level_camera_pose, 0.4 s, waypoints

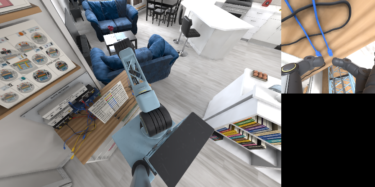R -74 1021 726, 7 92 -39, 100 -6 5, 19, tips 0 -22 158, 30 124 157, 0 20 160, -30 122 159. Base. Camera 1899, 0 84 54, 100 0 0
R482755432507592461600494505019t500500500i500500500m500500500r500500500 B500500500

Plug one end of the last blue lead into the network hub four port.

R486756430509591460599494509019m500501500r500503497
